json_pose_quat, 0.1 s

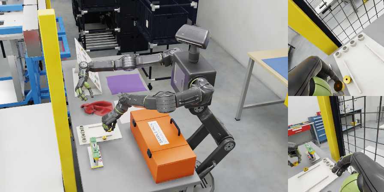R 637 -136 142, -39 64 -66, 79 60 12, 40, tips 15 19 125, 24 74 125, 7 74 125, -10 40 66, -22 39 59. L 553 127 82, -1 -1 -100, -100 -3 1, 11, tips 15 -28 125, 15 -62 126, 7 -45 63, -10 -43 56, -22 -42 51. Base. Camera 758 1541 1257, -23 -80 -55, -97 25 3
{"right": {"position": [0.637, -0.136, 0.142], "rotation": [0.340, -0.383, -0.828, -0.228], "gripper": 0.040, "thumb": [0.015, 0.019, 0.125], "index": [0.024, 0.074, 0.125], "middle": [0.007, 0.074, 0.125], "ring": [-0.010, 0.040, 0.066], "little": [-0.022, 0.039, 0.059]}, "left": {"position": [0.553, 0.127, 0.082], "rotation": [0.005, 0.716, -0.698, 0.000], "gripper": 0.011, "thumb": [0.015, -0.028, 0.125], "index": [0.015, -0.062, 0.126], "middle": [0.007, -0.045, 0.063], "ring": [-0.010, -0.043, 0.056], "little": [-0.022, -0.042, 0.051]}, "base": [0.000, 0.000, 0.000]}

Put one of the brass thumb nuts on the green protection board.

{"right": {"middle": [0.007, 0.074, 0.126], "ring": [-0.010, 0.040, 0.065], "little": [-0.021, 0.039, 0.059]}, "left": {"position": [0.566, 0.133, 0.099], "gripper": 0.000, "thumb": [0.016, -0.038, 0.122], "index": [0.016, -0.053, 0.123], "ring": [-0.010, -0.044, 0.056]}}
